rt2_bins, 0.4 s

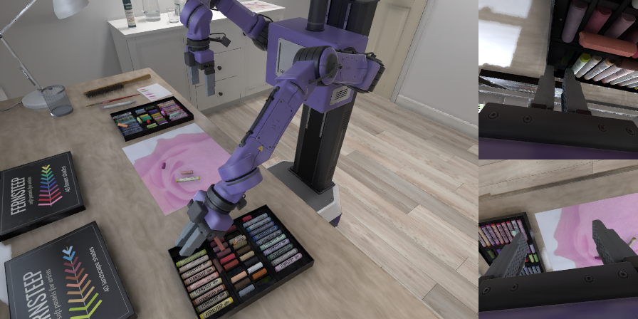R 485 -59 175, 0 0 -100, 0 100 0, 94. L 776 366 37, 67 -7 -74, 7 100 -3, 15. Camera 882 729 581, -44 -63 -64, -82 57 0

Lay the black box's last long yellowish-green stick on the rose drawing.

0 128 128 128 128 128 128 0 128 130 129 128 128 128 206
